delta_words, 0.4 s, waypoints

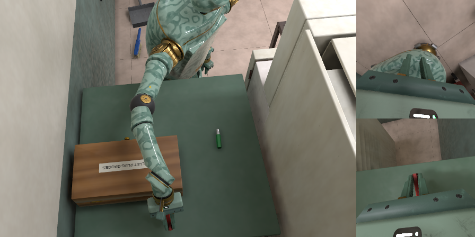R -54 1162 242, 11 85 -51, -98 1 -19, 14. L 138 1767 1381, 0 100 1, 68 1 -73, 24. Base. Camera 2086, -2 87 50, 100 2 0

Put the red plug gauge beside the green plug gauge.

R right 103 up 29 away 51 tipaway 0 close 13 L right 0 B500500500
